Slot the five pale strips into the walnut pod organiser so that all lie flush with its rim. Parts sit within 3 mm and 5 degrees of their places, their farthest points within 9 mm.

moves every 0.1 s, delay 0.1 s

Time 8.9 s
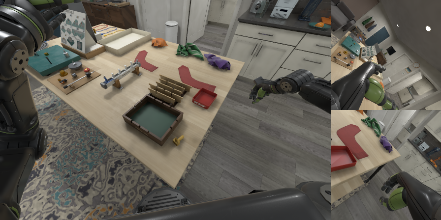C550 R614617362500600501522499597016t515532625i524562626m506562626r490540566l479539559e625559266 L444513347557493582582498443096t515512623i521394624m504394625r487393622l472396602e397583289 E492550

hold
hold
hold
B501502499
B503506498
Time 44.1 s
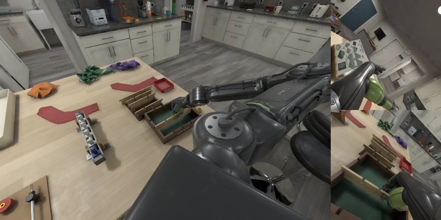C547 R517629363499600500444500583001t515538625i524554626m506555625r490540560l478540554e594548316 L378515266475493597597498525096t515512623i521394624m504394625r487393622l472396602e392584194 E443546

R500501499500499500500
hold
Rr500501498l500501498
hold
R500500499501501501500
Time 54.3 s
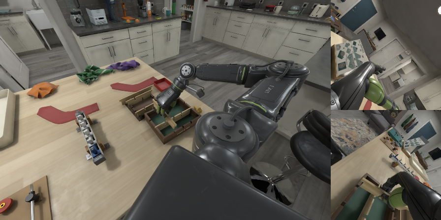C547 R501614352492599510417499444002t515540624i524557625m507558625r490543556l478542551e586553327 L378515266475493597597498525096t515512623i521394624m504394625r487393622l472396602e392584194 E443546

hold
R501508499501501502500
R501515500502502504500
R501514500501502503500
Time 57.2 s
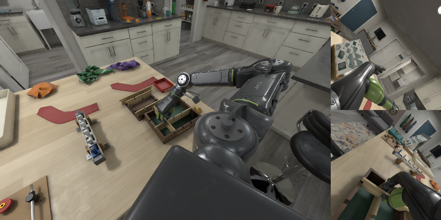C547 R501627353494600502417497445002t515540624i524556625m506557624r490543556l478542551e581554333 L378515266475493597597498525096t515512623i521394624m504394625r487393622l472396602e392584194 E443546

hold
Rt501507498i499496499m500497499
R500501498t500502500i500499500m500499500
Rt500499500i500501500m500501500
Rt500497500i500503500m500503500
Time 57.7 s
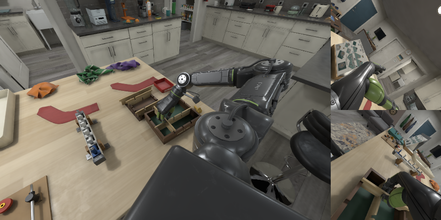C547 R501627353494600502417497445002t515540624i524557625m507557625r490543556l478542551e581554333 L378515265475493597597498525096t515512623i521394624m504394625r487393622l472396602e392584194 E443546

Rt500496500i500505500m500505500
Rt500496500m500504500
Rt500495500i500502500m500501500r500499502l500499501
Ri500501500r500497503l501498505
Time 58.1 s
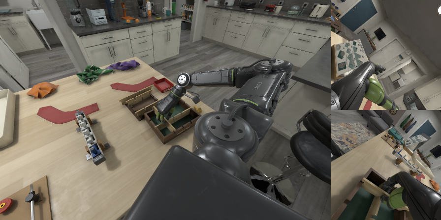C547 R501627353494600502417497445011t515535624i524561625m507562625r490543556l478542551e581554333 L378515265475493597597498525096t515512623i521394624m504394625r487393622l472396602e392584194 E443546

R500499499m500500501r500498506l500498503
R501493499r500499504l501498506
R501487499t500499500
R500486502499499497500r500500502l501499504
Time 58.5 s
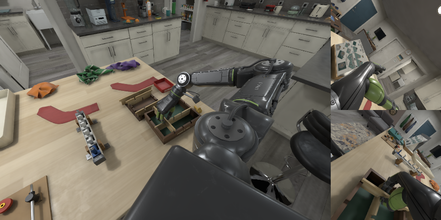C547 R501626353494600502417497445015t515532624i524562625m507562625r490540561l478540555e582554332 L378515265475493597597498525096t515512623i521394624m504394625r487393622l472396602e392584194 E443546

R500489505498499494500r500500502
R501495508498499496500r500500502
R503499509r500500502l500500501
R503502507r500500502
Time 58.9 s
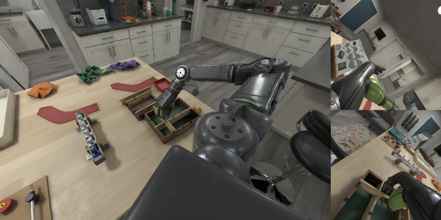C547 R501621355500600500417500444016t515531624i524562625m507562626r490541563l479539559e580554334 L378515265475493597597498525096t515512623i521394624m504394625r487393622l472396602e392584194 E443546

R502505503r500500502
R501506499
R500506499
R500507499
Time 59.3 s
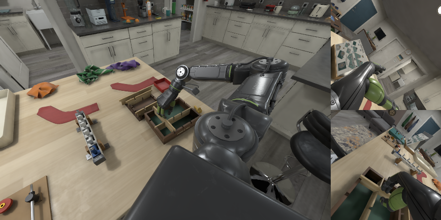C547 R502623357499600500417499444015t515531624i524562625m507562625r490540565l479539560e579554335 L378515265475493597597498525096t515512623i521394624m504394625r487393622l472396602e392584194 E443546

R500508499
R501508498i500502501
R501508498
R500507499m500501500
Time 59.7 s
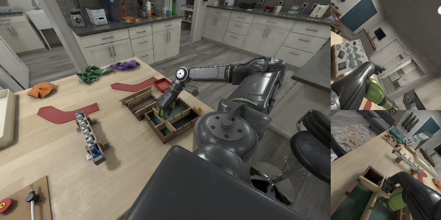C547 R502625357499600500417499444015t515531624i524561625m507562625r490540566l479539560e579554335 L378515266475493597597498525096t515512623i521394624m504394625r487393622l472396602e392584194 E443546

Ri500503501
R501507500501500499500
Ri500504501m499502500
R501507500i500505502m499503501
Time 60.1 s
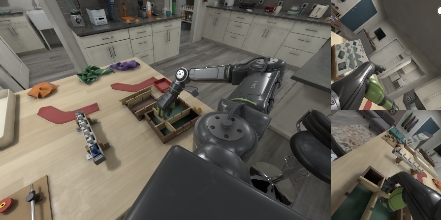C547 R502625358499600500417499444014t515531624i523560625m506562625r490540566l479539560e578554336 L378515266475493597597498525096t515512623i521394624m504394625r487393622l472396602e392584195 E443546

hold
R501506500
R501503499i500506502m501502501
R500498498
R496497498i501506501
R493496500i501501500m500499500
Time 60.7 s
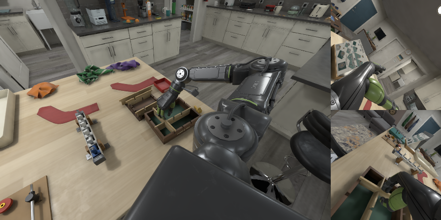C547 R502624357500600500417500444018t515531624i523565627m506564626r490540566l479539560e579554335 L378515266475493597597498525096t515512623i521394624m504394625r487393622l472396602e392584194 E443546

R487497503i500497499
R483499507
R481502513
R481504518
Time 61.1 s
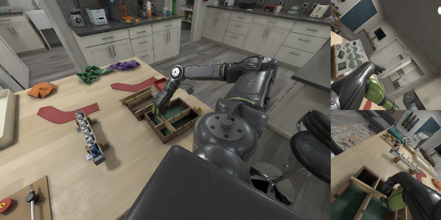C547 R496624360500600500417500444017t515531624i523563626m506563626r490540566l479539560e575554339 L378515265475493597597498525096t515512623i521394624m504394625r487393622l472396602e392584194 E443546

R484506517
R489508514
R494509509
R497507505
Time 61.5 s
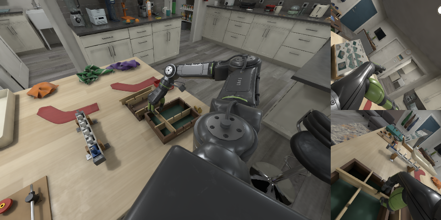C547 R489626367500600500417500444017t515531624i523563626m506563626r490540566l479539560e567556344 L378515265475493597597498525096t515512623i521394624m504394625r487393622l472396602e392584194 E443546

R501504503
R504502503
R505501502
R504500501
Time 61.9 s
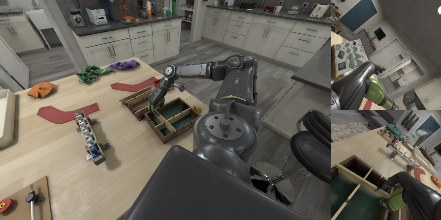C547 R490628369500600500417500444017t515531624i523563626m506563626r490540566l479539560e565556345 L378515265475493597597498525096t515512623i521394624m504394625r487393622l472396602e392584194 E443546

R502500500500500499500
hold
R500500499
hold
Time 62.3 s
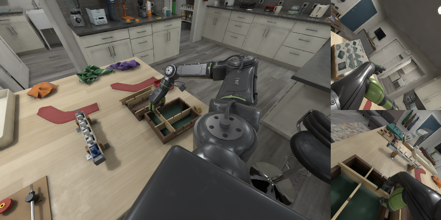C547 R491628370501600500417501444017t515531624i523563626m506563626r490540566l479539560e565556345 L378515265475493597597498525096t515512623i521394624m504394625r487393622l472396602e392584194 E443546

hold
R500500497501500501500
R499499494
R503494491502500501500
R508490488503500502500
R512491484503500503500
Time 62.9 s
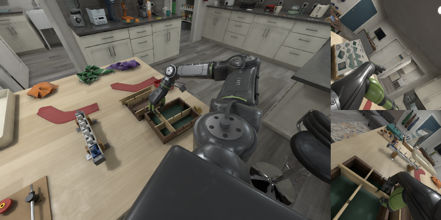C547 R491627368500600502417501444017t515531624i523563626m506563626r490540566l479539560e567556344 L378515265475493597597498525096t515512623i521394624m504394625r487393622l472396602e392584194 E443546

R516494481504500503500e525499481 Le499497501
R519497481505500503500
R518500482505500504500
R516502485504500503500
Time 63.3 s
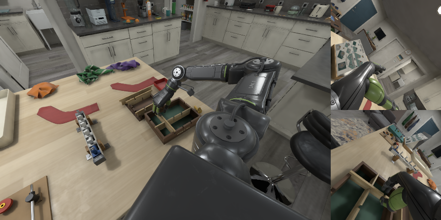C547 R497624361495600508417501444017t515531624i523563626m506563626r490540566l479539560e578555336 L378515265475493597597498525096t515512623i521394624m504394625r487393622l472396602e392584194 E443546

R512501489503500502500
R508502493
R504504496
R501505498500500500500
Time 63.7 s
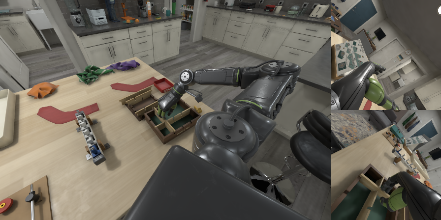C547 R502624357492599513417500444017t515531624i523563626m506563626r490540566l479539560e584554330 L378515266475493597597498525096t515512623i521394624m504394625r487393622l472396602e392584194 E443546

R500505499
R500506499
R501507499i501500500
R501506499
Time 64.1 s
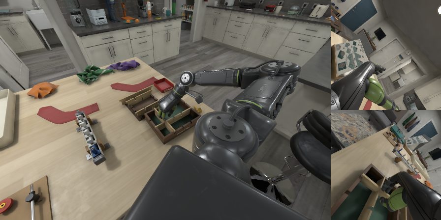C547 R502626357491599513417500444016t515531624i523562625m506563626r490540566l479539560e584554330 L378515266475493597597498525096t515512623i521394624m504394625r487393622l472396602e392584194 E443546

R501505499
R501504499
hold
hold
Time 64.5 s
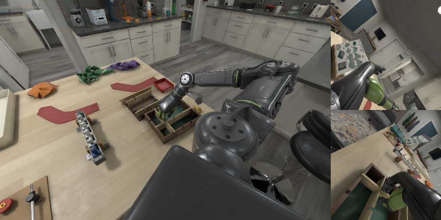C547 R502627357491599513417500444016t515531624i524562625m506563626r490540566l479539560e584554330 L378515266475493597597498525096t515512623i521394624m504394625r487393622l472396602e392584194 E443546

hold
R502503499
R502504498
R502507498
R502508499i499499500
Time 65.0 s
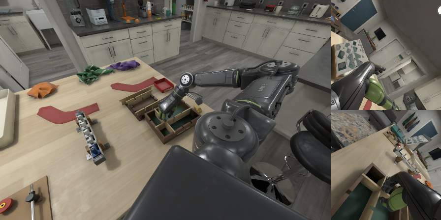C547 R503627356491599513417500444017t515531624i524563625m506563626r490540566l479539560e584554330 L378515266475493597597498525096t515512623i521394624m504394625r487393622l472396602e392584194 E443546

R502507499
R502506499
hold
Ri501500500
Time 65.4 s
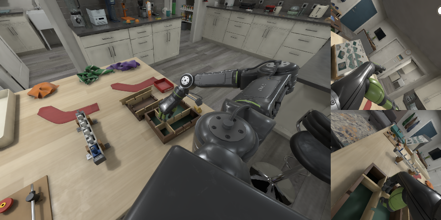C547 R502628356491599513417500444016t515531624i523562625m506563626r490540566l479539560e584554331 L378515266475493597597498525096t515512623i521394624m504394625r487393622l472396602e392584194 E443546

R502504500
R501498500
R500491499500501500500
R497482502500506501500
R494478506500511501500
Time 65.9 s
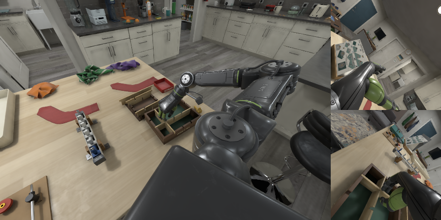C547 R502625356491599513416499446016t515531624i524562625m506563626r490540566l479539560e584554329 L378515266475493597597498525096t515512623i521394624m504394625r487393622l472396602e392584194 E443546

R490485511499518501500
R487494516498525501500
R486499519498528502500e497499503
R485500519498528502500e495499505
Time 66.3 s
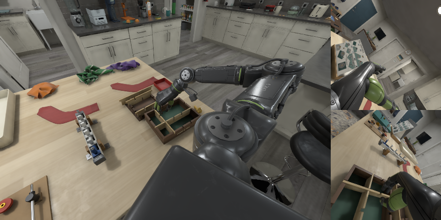C547 R498620363494599513404497474016t515531624i524562625m506563626r490540566l479539560e585553329 L378515265475493597597498525096t515512623i521394624m504394625r487393622l472396602e392584194 E443546

R485500519497528501500e494498507
R486500519497529501500
R486500519497529501500
R485500518496528501500
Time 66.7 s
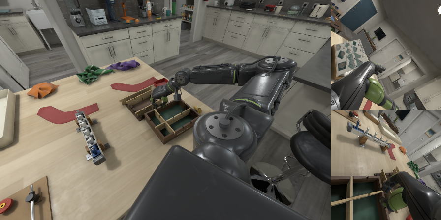C547 R492620371497599511401495512016t515531624i524562625m506563626r490540566l479539560e582552332 L378515266475493597597498525096t515512623i521394624m504394625r487393622l472396602e392584194 E443546

R485501519496529501500
R486502520496529500500
R486504519496528500500
R487506518496527500500
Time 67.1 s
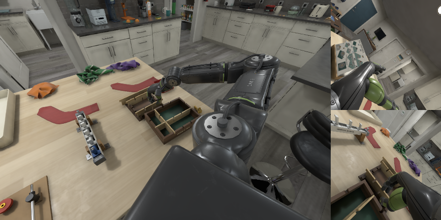C547 R486620380499600505415497552016t515531624i524562625m506563626r490540566l479539560e575553339 L378515265475493597597498525096t515512623i521394624m504394625r487393622l472396602e392584194 E443546

R490507514497521500500
R493506509498515500500
R497505503499508499500
R500503500
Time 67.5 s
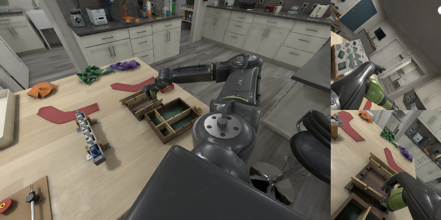C547 R481623387500600500437500578016t515531624i524562625m506563626r490540566l479539560e567555344 L378515265475493597597498525096t515512623i521394624m504394625r487393622l472396602e392584193 E443546

hold
hold
hold
R499502498500500501500
R499504498
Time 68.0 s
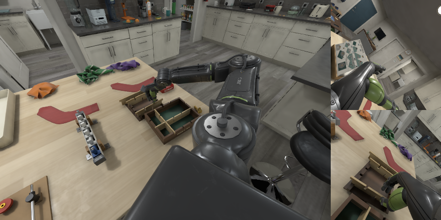C547 R481624387501600500438501578016t515531624i524562625m506563626r490540566l479539560e566556345 L378515265475493597597498525096t515512623i521394624m504394625r487393622l472396602e392584194 E443546

R500510498
R500515498501501500500
R500517498
R500516498t500505500i500496500m500494499
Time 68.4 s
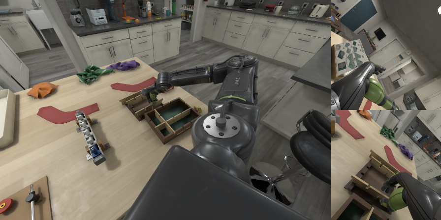C547 R480628386500600500438500579016t515531624i524562625m506563626r490540566l479539560e565556345 L378515265475493597597498525096t515512623i521394624m504394625r487393622l472396602e392584194 E443546

R500511499
R500505499t500505500i500495500m500494500
R501502498t500505500i500495500m500495500
R501501498t500504500i500495500m500495500
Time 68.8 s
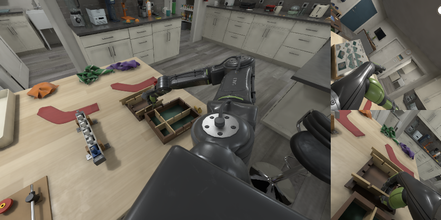C547 R481632386500600500438500579006t515536624i524557625m506557625r490540566l479539560e564557346 L378515265475493597597498525096t515512623i521394624m504394625r487393622l472396602e392584193 E443546

Rt500505500i500495500m500500499
Rt500503498i499498499m500498498
Rt501508497i498497498m500496498r500500498l500501498
Rt501510496i498495498m499494498r500500497l501500497
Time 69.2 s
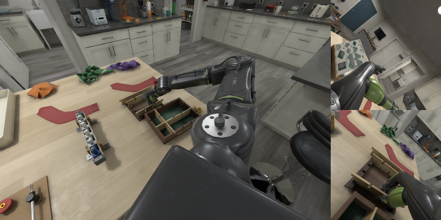C547 R481632386500600500438500579003t515538625i524556626m507556625r490540566l479539560e564557346 L378515265475493597597498525096t515512623i521394624m504394625r487393622l472396602e392584193 E443546

Ri499495498l501500497
R500496498i499494498m499494498r500500497l501501497
R500488498r500500497l501500497
R500473499i499495498l500500498
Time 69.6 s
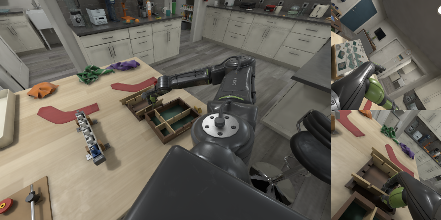C547 R481631386500600500438500579002t515538624i524555625m506555625r490540562l479540556e564557346 L378515265475493597597498525096t515512623i521394624m504394625r487393622l472396602e392584193 E443546

R500462499r500500497l500500498
R502461497500503501500
R504467494500507501500r500501497l500501498
R510481490501514500500
